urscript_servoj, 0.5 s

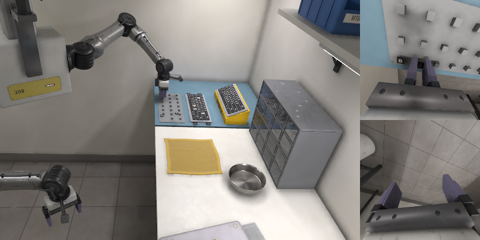R joints 52 17 -59 81 51 -98 51, 561 -84 695, 0 0 -100, 0 -100 0, 94. L joints 70 125 -100 115 90 -61 46, 130 646 785, 0 0 -100, 84 -54 0, 15. Torso joints 198. Camera 1301 -225 1591, -63 55 -55, 61 79 9
servoj([0.8993, 0.3009, -1.0365, 1.4143, 0.8880, -1.7155, 0.8853]) # right
rq_move(0) # right
servoj([1.2139, 2.1873, -1.7477, 1.9995, 1.5678, -1.0605, 0.7965]) # left
rq_move(214) # left
set_torso([0.198])

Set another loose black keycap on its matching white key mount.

servoj([0.8995, 0.3022, -1.0360, 1.4172, 0.8888, -1.7175, 0.8863]) # right
servoj([1.2419, 2.0382, -1.6794, 1.6892, 1.6777, -1.1570, 0.6228]) # left
rq_move(255) # left
set_torso([0.197])
